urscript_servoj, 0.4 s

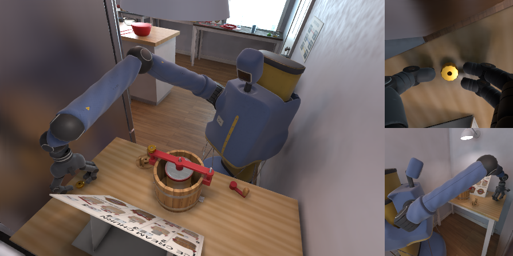R joints 123 3 -132 64 -69 46 -45, 949 -9 15, 0 0 -100, -97 -22 0, 44, tips 0 -34 158, 15 32 160, -15 32 160. Torso joints 320. Base. Camera 810 578 738, -44 -62 -65, -85 52 8
servoj([2.1411, 0.0488, -2.2996, 1.1132, -1.1975, 0.8011, -0.7900])
rq_move(181)
set_thumb([0.000, -0.034, 0.158])
set_index([0.015, 0.032, 0.160])
set_middle([-0.015, 0.032, 0.160])
set_torso([0.320])
set_base([0.000, 0.000, 0.0000])

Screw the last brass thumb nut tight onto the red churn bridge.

servoj([2.1325, 0.0481, -2.2997, 1.1186, -1.1933, 0.7867, -0.7830])
set_base([0.000, 0.000, 0.0007])
